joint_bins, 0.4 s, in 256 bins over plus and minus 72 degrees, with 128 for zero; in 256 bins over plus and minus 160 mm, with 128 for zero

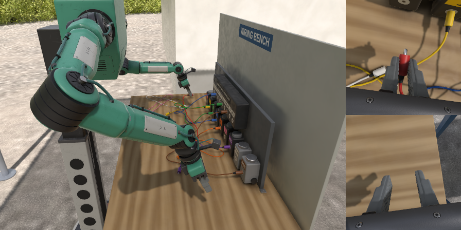R joints 18 81 -61 117 34 -41 59, 430 -453 175, 42 0 -91, 0 -100 0, 36. L joints -7 40 4 93 41 -63 0, 508 530 119, 42 1 -91, 2 -100 0, 14. Torso joints 904. Base. Camera 281 -1105 755, 6 90 -44, 100 -7 -2

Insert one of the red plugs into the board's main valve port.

128 128 128 128 128 128 128 84 148 123 118 99 129 136 115 0 128 128 128 128
